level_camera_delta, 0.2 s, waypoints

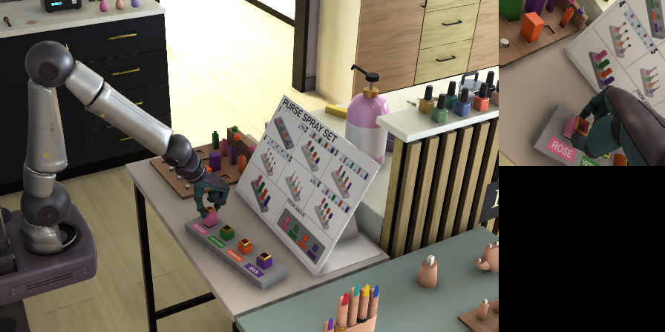R -100 971 1390, -2 99 -13, 76 10 64, 12, tips 14 28 124, 15 64 125, 7 45 62, -10 43 55, -22 42 51. Base. Camera 1033, 0 51 86, 100 -1 0

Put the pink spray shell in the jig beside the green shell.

R500507494513500499488t503521494i503481493m500500500r500500500l500500500 B500500500
